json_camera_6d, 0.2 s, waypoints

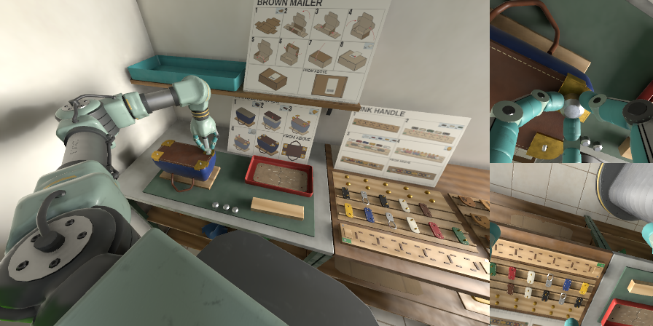R 456 195 213, 0 69 73, -86 -37 35, 142, tips 0 -82 147, 71 41 146, -71 41 146. L -153 -60 679, 0 69 72, 74 -48 46, 19, tips 0 18 147, 14 -9 146, -16 -8 146. Base. Camera 1406, 0 -69 -72
{"right": {"position": [0.456, 0.195, 0.213], "rotation": [-0.505, 0.627, -0.593, -0.863, -0.367, 0.347], "gripper": 0.142, "thumb": [0.000, -0.082, 0.147], "index": [0.071, 0.041, 0.146], "middle": [-0.071, 0.041, 0.146]}, "left": {"position": [-0.153, -0.060, 0.679], "rotation": [-0.672, -0.535, 0.512, 0.741, -0.485, 0.465], "gripper": 0.019, "thumb": [0.000, 0.018, 0.147], "index": [0.014, -0.009, 0.146], "middle": [-0.016, -0.008, 0.146]}, "base": [0.000, 0.000, 0.000]}

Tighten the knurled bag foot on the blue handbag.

{"right": {"position": [0.456, 0.195, 0.213], "rotation": [-0.505, 0.627, -0.593, -0.863, -0.367, 0.347], "gripper": 0.142, "thumb": [0.000, -0.082, 0.147], "index": [0.071, 0.041, 0.146], "middle": [-0.071, 0.041, 0.146]}, "left": {"position": [-0.154, -0.061, 0.678], "rotation": [-0.151, -0.715, 0.683, 0.988, -0.108, 0.106], "gripper": 0.004, "thumb": [0.000, 0.011, 0.144], "index": [0.007, -0.003, 0.142], "middle": [-0.007, -0.004, 0.142]}, "base": [0.000, 0.000, 0.000]}
